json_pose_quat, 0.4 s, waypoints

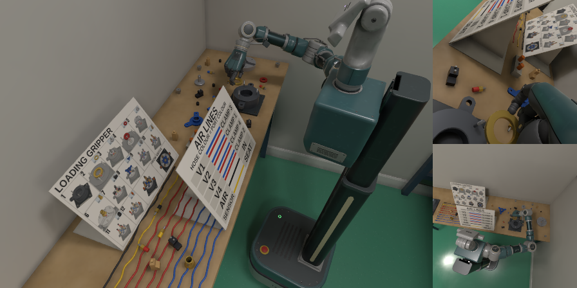R 504 -234 133, 1 0 -100, 0 100 0, 30, tips 16 16 108, 16 78 110, 7 45 63, -11 43 56, -22 42 50. Base. Camera 45 758 884, 34 -59 -73, -87 -49 0
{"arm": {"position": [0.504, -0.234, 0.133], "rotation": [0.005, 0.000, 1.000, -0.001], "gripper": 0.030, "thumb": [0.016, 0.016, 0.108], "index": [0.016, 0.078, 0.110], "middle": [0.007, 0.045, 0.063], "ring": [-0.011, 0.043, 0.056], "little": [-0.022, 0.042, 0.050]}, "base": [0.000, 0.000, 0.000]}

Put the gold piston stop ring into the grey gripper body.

{"arm": {"position": [0.464, -0.266, 0.081], "rotation": [0.003, -0.077, 0.997, 0.002], "gripper": 0.015, "thumb": [0.016, 0.026, 0.107], "index": [0.016, 0.069, 0.108], "little": [-0.021, 0.041, 0.051]}}
